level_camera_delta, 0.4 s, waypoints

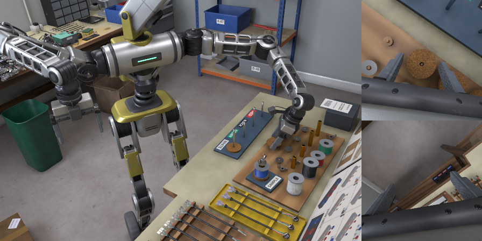R -347 577 805, 0 100 0, 92 0 40, 110. L 320 832 1037, -39 91 12, 29 0 96, 72. Base. Camera 868, -4 56 83, 100 7 0

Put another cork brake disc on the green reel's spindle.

L500501500500500500460 B500500500
